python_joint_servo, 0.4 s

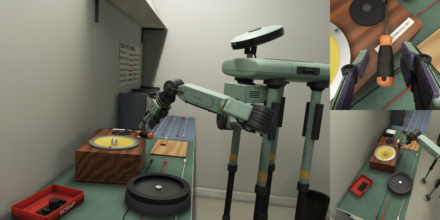R joints -84 99 68 128 62 62 11, 638 -24 190, 33 -54 -77, -85 -52 0, 50. Torso joints 611. Base. Camera 882 1230 462, -25 -96 -15, -97 24 7
arm.servo_j([-1.462, 1.726, 1.190, 2.237, 1.080, 1.086, 0.199])
arm.gripper.move(0.050)
torso.move(0.611)
base.move(0.000, 0.000, 0.000)

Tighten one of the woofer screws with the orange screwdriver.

arm.servo_j([-1.518, 1.615, 1.210, 2.277, 1.105, 1.023, 0.251])
